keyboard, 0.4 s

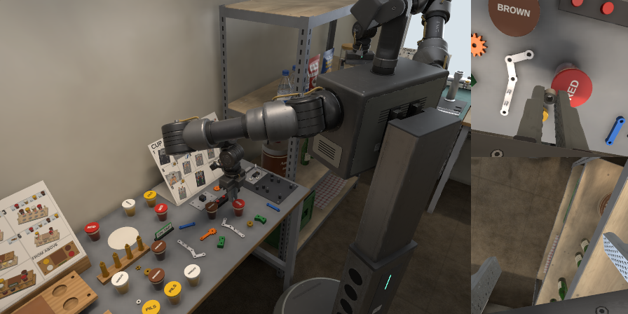R 516 507 1364, 1 100 0, -99 1 17, 110. L -21 873 1014, 0 100 0, 64 0 77, 13. Base. Camera 983, -1 55 83, 100 1 0

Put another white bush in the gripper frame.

L> d43 f1 w100 x6
